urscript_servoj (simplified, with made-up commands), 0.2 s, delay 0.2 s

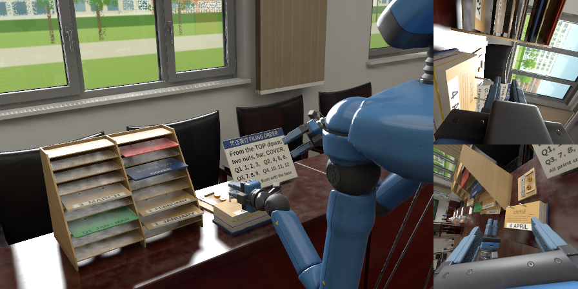R joints 4 32 121 50 -105 -150, 589 -87 1031, 49 70 -51, 25 -68 -69, 94. L joints -12 -1 123 -19 -39 106, 617 152 923, 100 0 -8, 8 0 100, 20. Torso joints 501. Base. Camera -483 953 1509, 79 -53 -30, -57 -82 -3
right: servoj([0.0706, 0.5658, 2.1138, 0.8702, -1.8372, -2.6145])
right: rq_move(0)
left: servoj([-0.2017, -0.0107, 2.1500, -0.3288, -0.6786, 1.8435])
left: rq_move(200)
set_torso([0.501])
set_base([0.000, 0.000, 0.0000])

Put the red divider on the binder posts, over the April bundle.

left: servoj([-0.0105, 0.1774, 2.0802, -0.0377, -0.7446, 1.6009])
